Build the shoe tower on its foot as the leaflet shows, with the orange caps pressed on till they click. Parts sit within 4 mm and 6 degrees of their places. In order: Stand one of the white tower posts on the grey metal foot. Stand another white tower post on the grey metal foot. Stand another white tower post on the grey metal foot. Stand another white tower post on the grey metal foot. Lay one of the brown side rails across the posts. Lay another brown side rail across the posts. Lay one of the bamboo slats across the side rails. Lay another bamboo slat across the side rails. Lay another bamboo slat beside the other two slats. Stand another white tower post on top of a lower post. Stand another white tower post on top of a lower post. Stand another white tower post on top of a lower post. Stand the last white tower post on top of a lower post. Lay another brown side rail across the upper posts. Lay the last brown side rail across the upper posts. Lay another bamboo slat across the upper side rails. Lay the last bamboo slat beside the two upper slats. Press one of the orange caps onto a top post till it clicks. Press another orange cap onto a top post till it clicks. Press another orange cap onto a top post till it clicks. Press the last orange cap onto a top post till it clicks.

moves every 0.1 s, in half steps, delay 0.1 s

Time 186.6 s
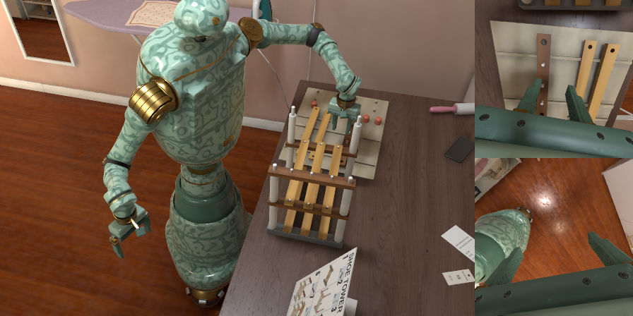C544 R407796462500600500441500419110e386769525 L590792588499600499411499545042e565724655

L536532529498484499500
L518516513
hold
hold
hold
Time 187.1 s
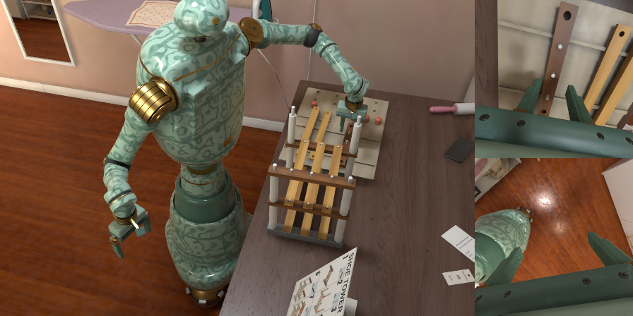C544 R407796462500600500441500419110e386769525 L599800595499600499406500533042e563726656

hold
L500518497
L500536497503500500500
L501546498
L501544498
L500536500
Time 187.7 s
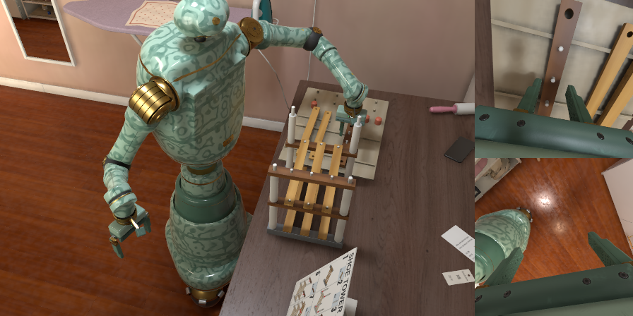C544 R407796462500600500441500419110e386769525 L599807595499600500406499533042e563729654

L500530500
L500528500
L500528500
L499528502
L499524502
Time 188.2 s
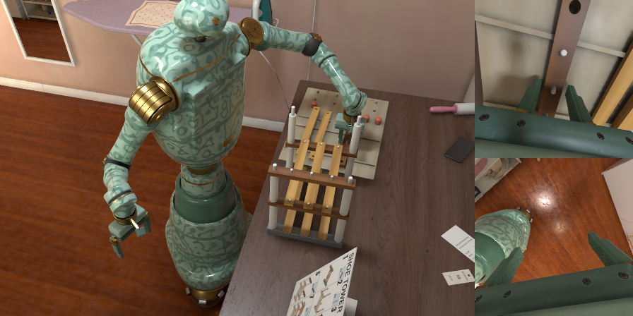C544 R407796462500600500441500419110e386769525 L599816595499600500406499533042e563733651

L500514500
hold
hold
L499498502500500500460
L499498502500500500460
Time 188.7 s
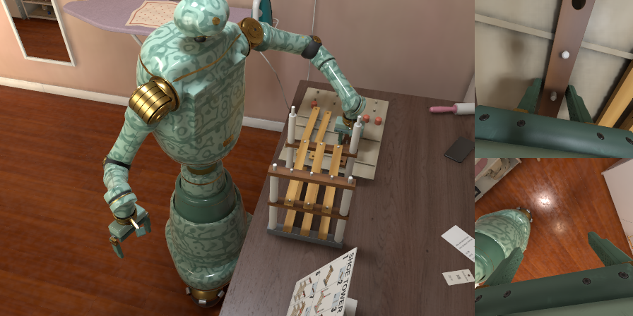C544 R407796462500600500441500419110e386769525 L599820595499600500406500533042e562735650

L500500500500500500467
hold
hold
hold
L498476499
L497448497
